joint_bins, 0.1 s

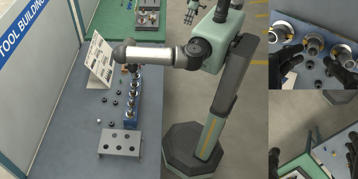R joints -5 118 2 128 -69 20 43, 373 -429 364, 0 0 -100, 0 100 0, 126, tips 0 -75 145, 23 74 147, 0 74 147, -23 74 147. L joints 93 35 -118 102 -63 -3 113, 501 182 159, 1 -2 -100, -72 69 -2, 36, tips 0 28 145, 23 -26 147, 0 -26 147, -23 -102 129. Torso joints 897. Base. Camera -229 1071 1346, 42 -51 -75, -81 -59 -5

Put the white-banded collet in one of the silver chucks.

128 128 128 128 128 128 128 255 128 128 128 128 128 128 128 128 128 128 128 128 128 128 128 128 128 128 128 74 128 128 128 128 128 128 128 128 128 128 128 128 128 128 128 128
